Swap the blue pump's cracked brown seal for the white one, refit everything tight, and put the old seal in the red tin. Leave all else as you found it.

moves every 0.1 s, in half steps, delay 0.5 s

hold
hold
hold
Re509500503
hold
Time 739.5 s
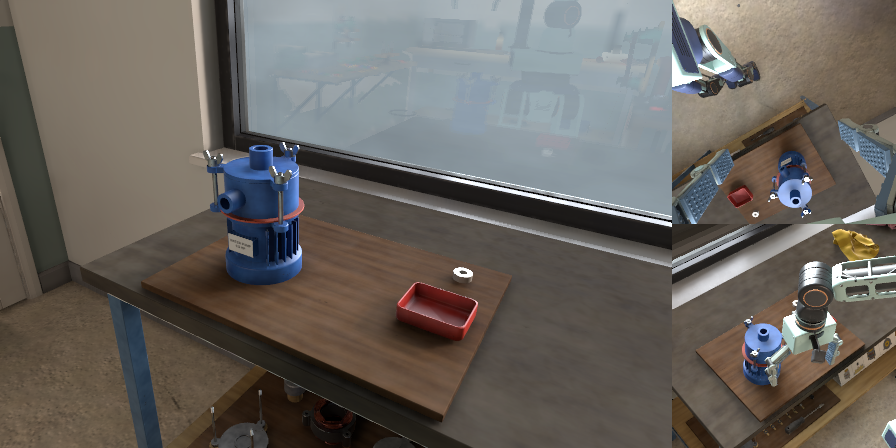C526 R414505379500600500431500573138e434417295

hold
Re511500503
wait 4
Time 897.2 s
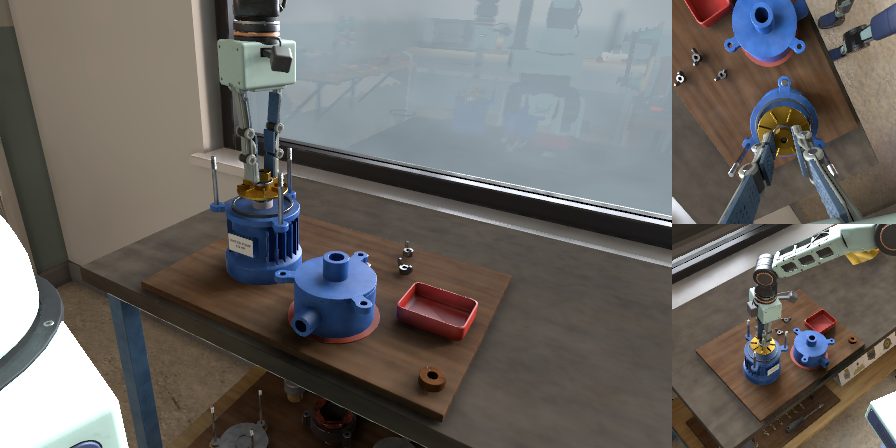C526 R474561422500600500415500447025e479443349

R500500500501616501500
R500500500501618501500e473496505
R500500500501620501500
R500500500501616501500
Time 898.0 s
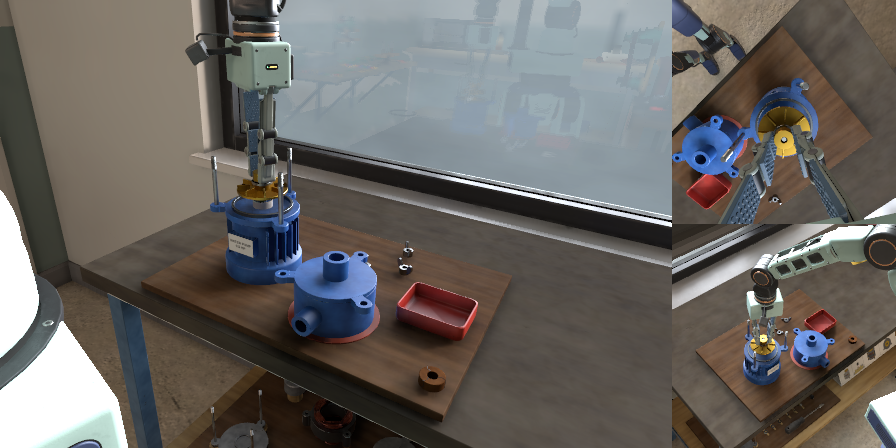C526 R474562422500600499467501594025e464440352

R500500500500618500500
R500500500500608500500
R500500500500566500500
R500500500500522500510
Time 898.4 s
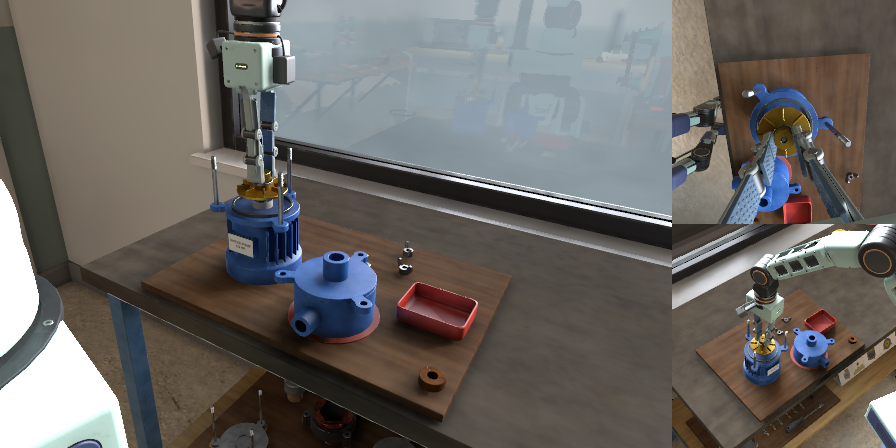C526 R475562422500600500562500579025e456440353

R500500500500504500508
hold
hold
R500500500500490500505
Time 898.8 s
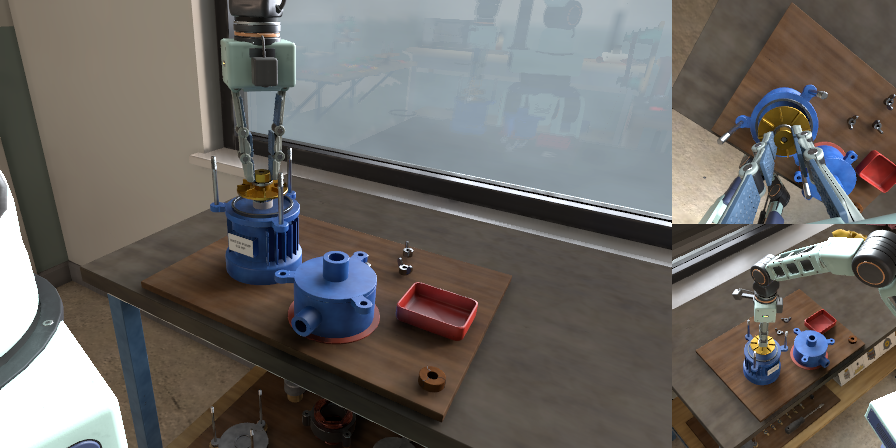C526 R475562422500600500598500519025e450441355

R500500500500450500500
R500500500500406500500
R500500500500386500500
R500500500501382499500
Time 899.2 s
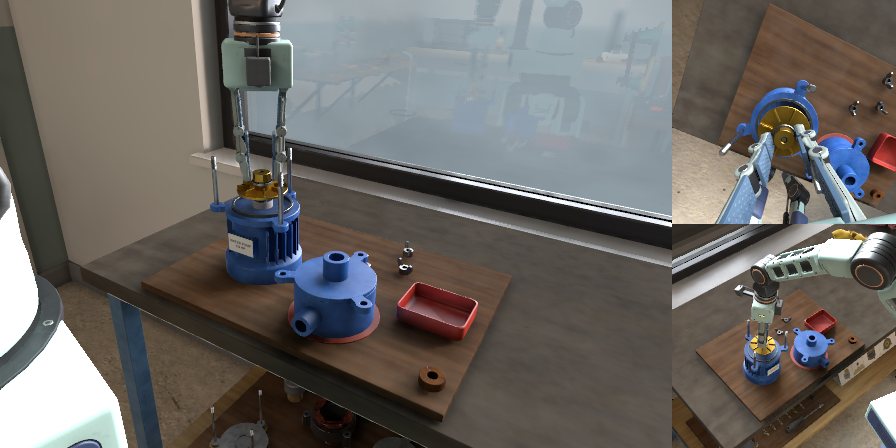C526 R475562422500600500599500515033e449441355

R500500500501380499500
R501500499499380499500e541500492
R500500500499380499500
R500500500500382500500
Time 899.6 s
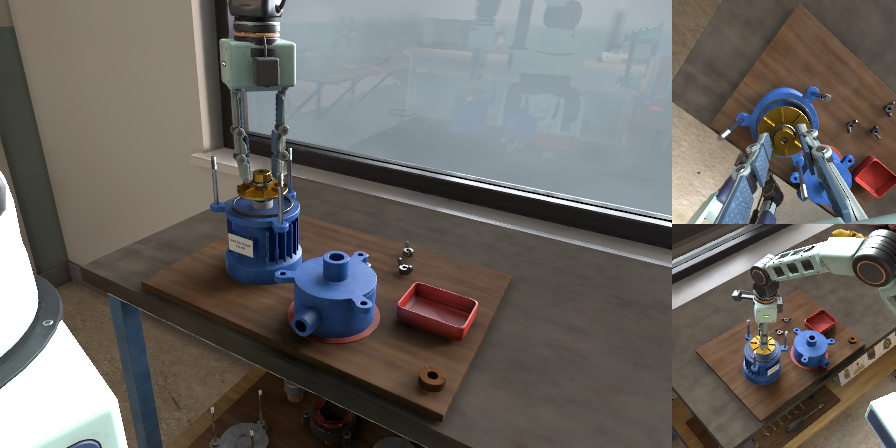C526 R474562422500600500581500558038e454440354

R499500499500382500500
R500500500500382500500
R500500500500382500500
R500500500500380500500
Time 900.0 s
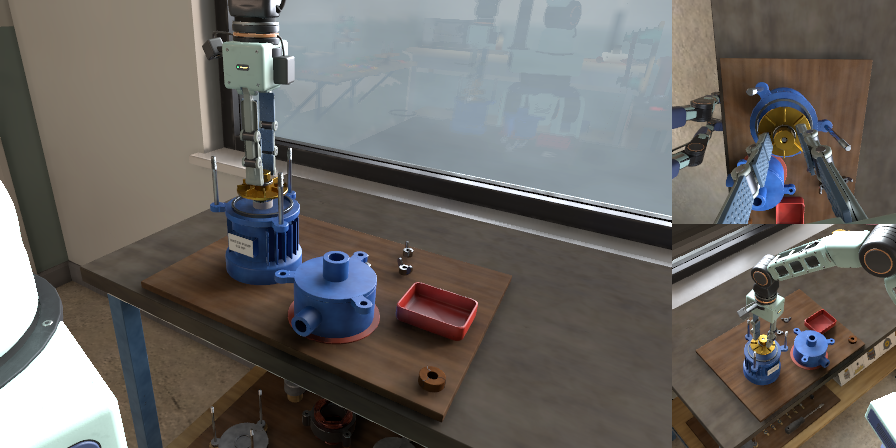C526 R475562422501600500504500600038e462440352

R500502500499384499500
R500502500499384499500
R500500500500382500500
R501498499500380500500
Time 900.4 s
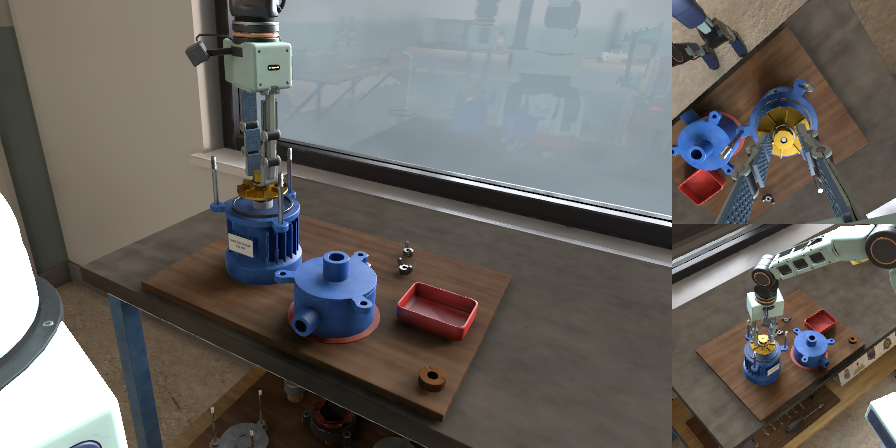C526 R474562422500600500424500565038e470440350

R500500500500382500500e542516494
R499502501500382500500
R500500500499380499500
R500500500500384500500
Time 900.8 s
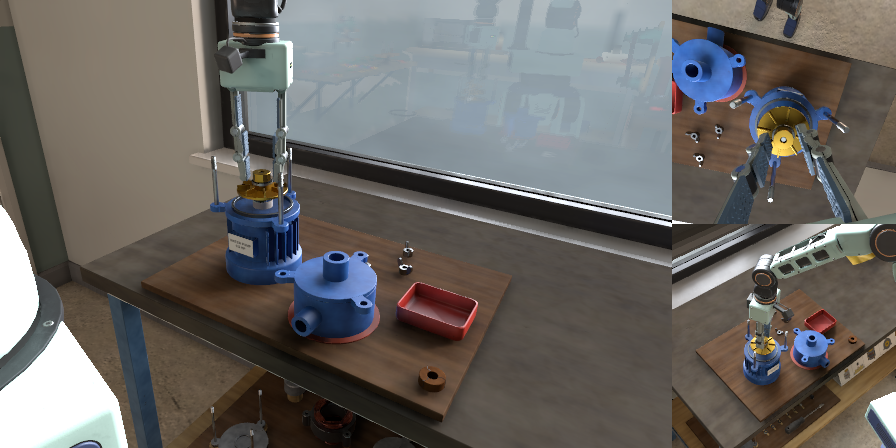C526 R474562422500600500402500482038e477442349

R500500500500380500500
R501500499501382499500
R499500499500382500500
R499500501500382500500
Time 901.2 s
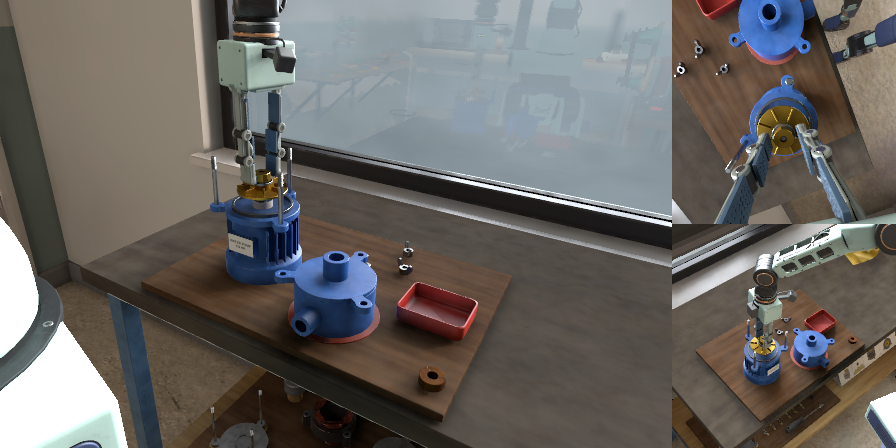C526 R474562422500600500452500412038e486446348

R501502501500382500500e538530498
R500502500500380500500
R500500500501384499500
R500500500501390499477
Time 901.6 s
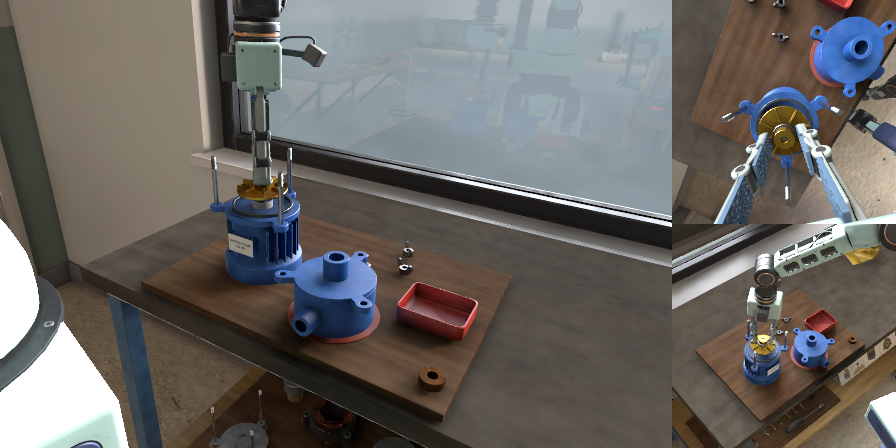C526 R474562422500600500540500408038e494450347

R500500500499434499500
R500500500500478500500
hold
hold
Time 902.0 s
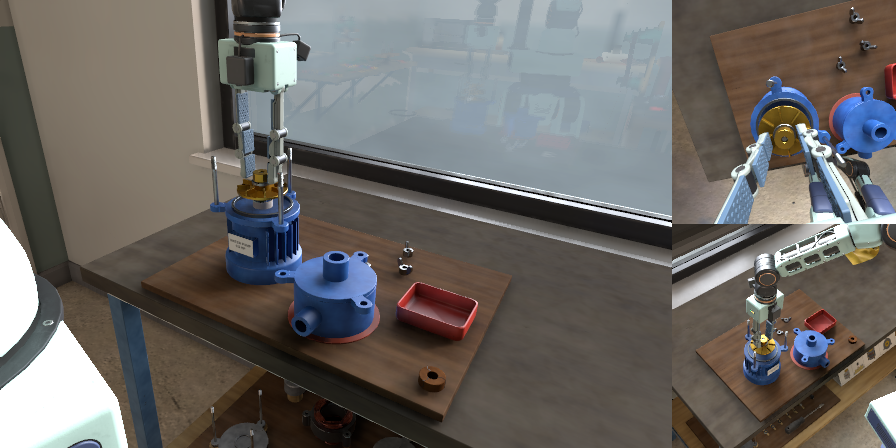C526 R474562422500600500597500474038e501456346

R500500500500550500500e493494501
R500500500499598501500
R500500500499616501500
R499500499501618501500
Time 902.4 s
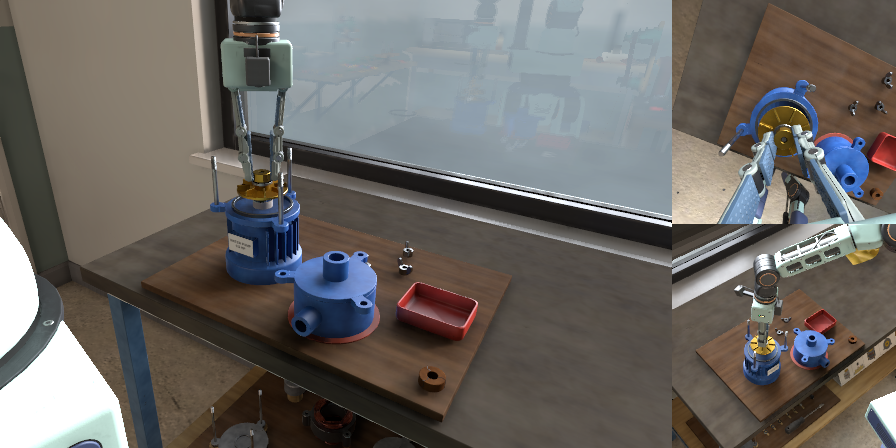C526 R474562422500600500599500515026e503458346

R499500499501616501500
R499500499501618501500
R500500500501616501500
R500500500501618501500
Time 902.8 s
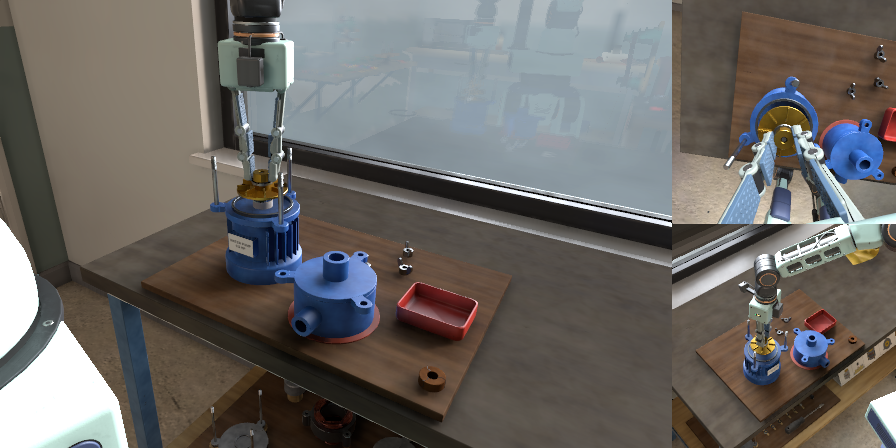C526 R474562422500600500595500468025e499454347

R500500500501618501500
R499500501501618501500
R499500501500616500500e470486505
R499500501500618500500
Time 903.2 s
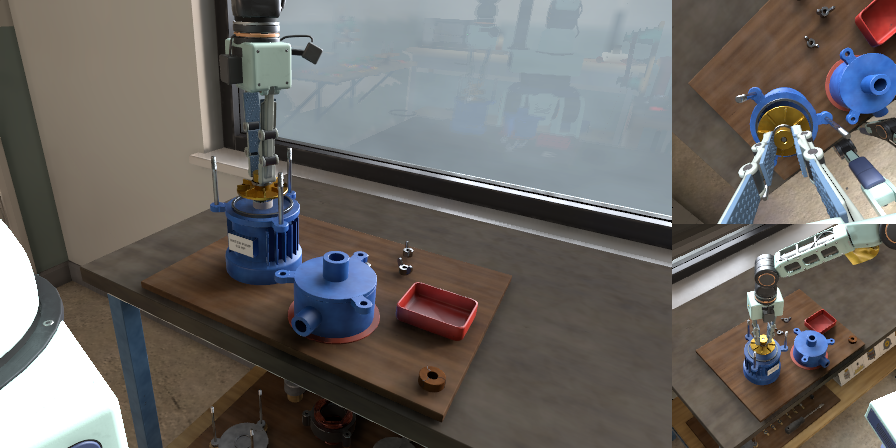C526 R474562422500600500535500406025e491449347

R500500500501618501500
R499500501501614501500
R499500501501616501500
R499500501501618501500
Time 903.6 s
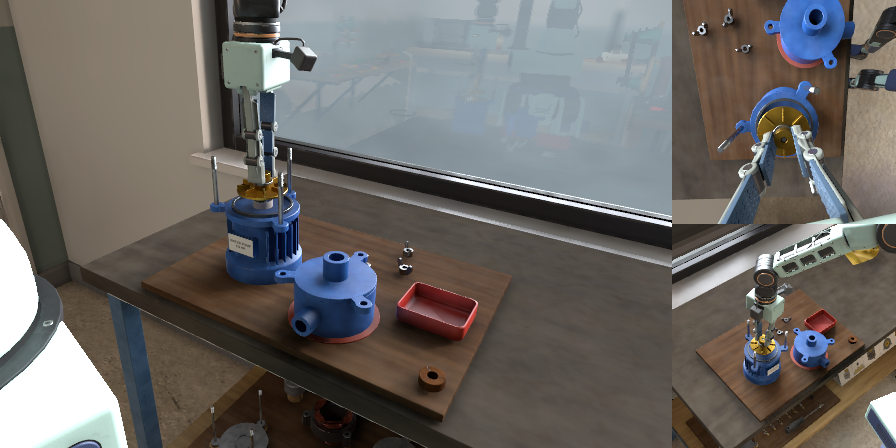C526 R474562422500600500449500414025e484445349

R499500501501620501500
R500500500501618501500
R500500500501616501500
R500500500501616501500
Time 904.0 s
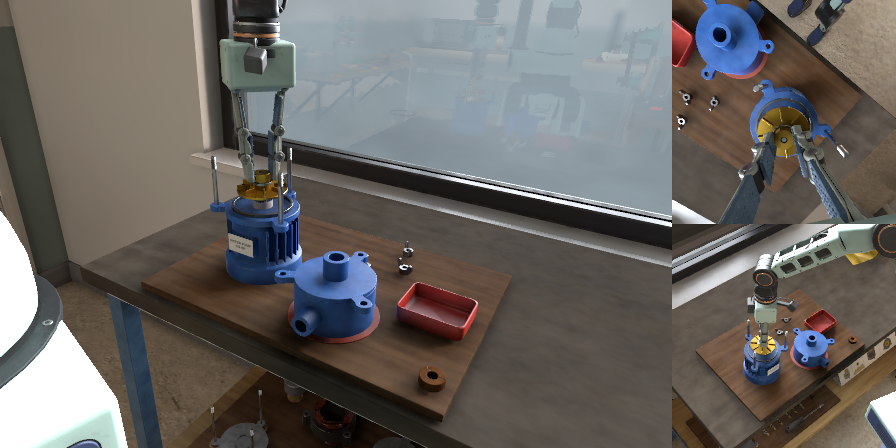C526 R474562422500600500401500484025e476442350

R500500500501616501500
R500500500501616501500
R500500500501616501500
R500500500501618501500
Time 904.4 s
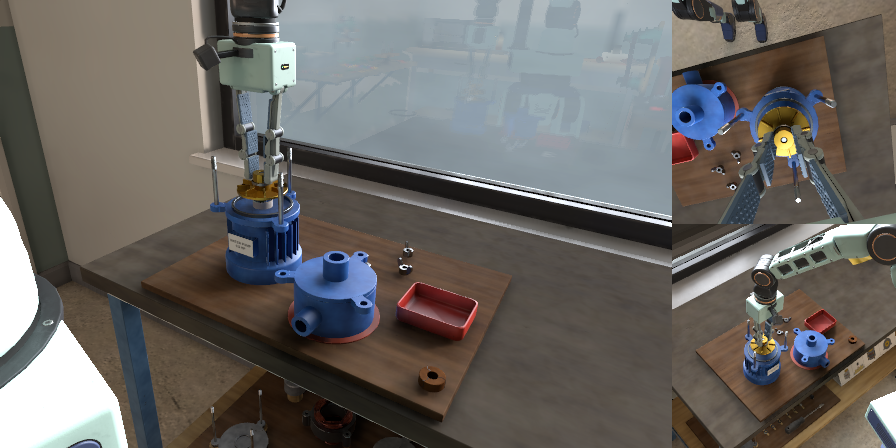C526 R474562422501600500426501568025e468440351

R500500500501618501500
R500500500500618500500
R500500500500618500500
R500500500500618500500e470504505
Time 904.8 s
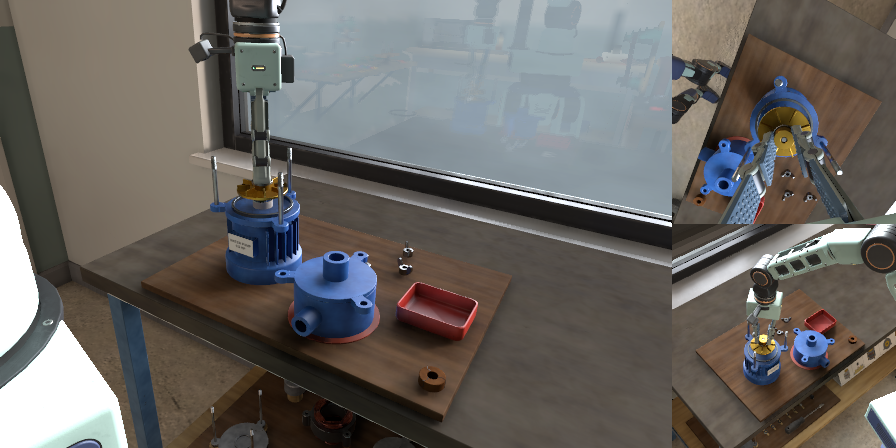C526 R474562422500600499517501599025e460440353

R500500500500618500500
R500500500500610500500e456510510
R500500500500570500500
R500500500500528500500
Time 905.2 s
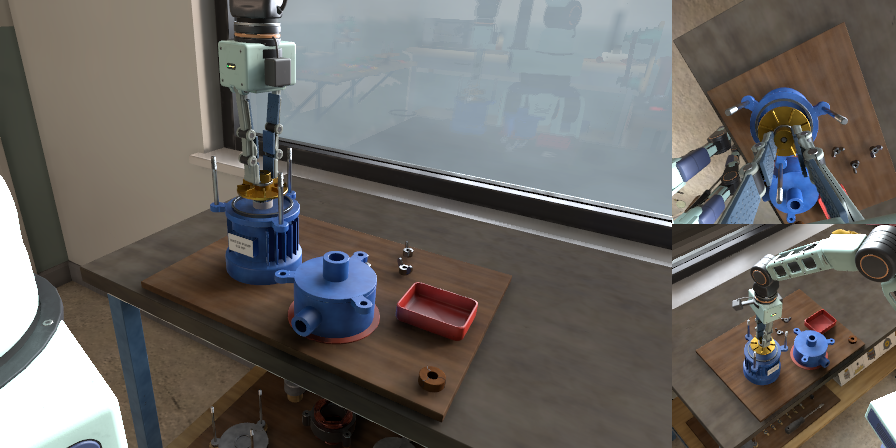C526 R475562422500600500587500550025e452440354

R500500500
hold
R500500500500504500516
hold
